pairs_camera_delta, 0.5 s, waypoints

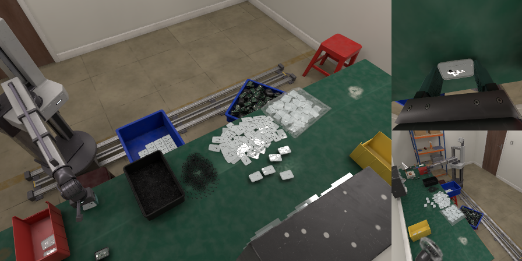R -522 353 1173, 2 58 82, -92 34 -22, 63. Base. Camera 1917, -3 -58 -82

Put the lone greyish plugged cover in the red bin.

position x=-3 y=-72 z=-102 grip=-3 | base forward=+0 left=+0 turn_left=+0.0
